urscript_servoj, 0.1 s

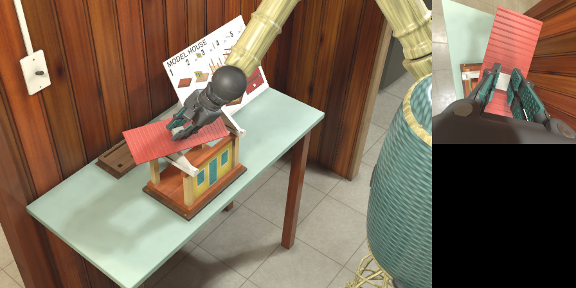R joints 142 11 41 119 79 40 49, 719 35 318, 59 6 -80, 69 -54 47, 23. Torso joints 666. Camera 168 1061 1302, 30 -68 -67, -92 -40 0
servoj([2.4741, 0.1928, 0.7128, 2.0774, 1.3807, 0.6907, 0.8591])
rq_move(202)
set_torso([0.666])

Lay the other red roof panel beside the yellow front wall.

servoj([2.5163, 0.2708, 0.6594, 2.1865, 1.2470, 0.6511, 0.7939])
rq_move(255)
